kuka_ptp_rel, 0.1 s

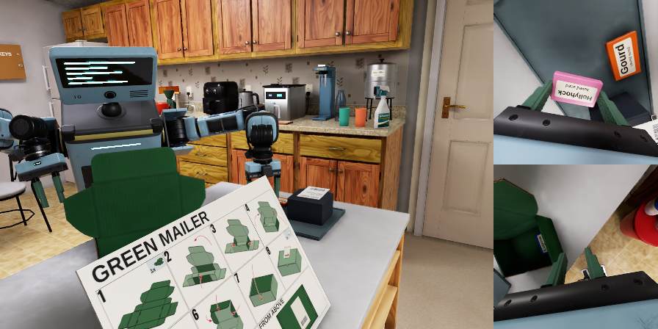R joints 151 52 -104 121 -84 73 -101, 494 -188 155, 31 16 -94, -13 -97 -21, 34. L joints 146 65 -115 94 -81 84 21, 530 433 72, 3 0 -100, 9 100 0, 83. Torso joints 315. Base. Camera 1512 -38 469, -89 37 -25, 39 92 -3

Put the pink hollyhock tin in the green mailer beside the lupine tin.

R: PTP_REL {A1 0.01, A2 0.09, A3 0.00, A4 0.06, A5 0.00, A6 -0.01, A7 -0.03}
L: PTP_REL {A1 1.95, A2 -0.39, A3 1.48, A4 -0.25, A5 1.09, A6 3.18, A7 -0.22}
L: GRIP(74.9)
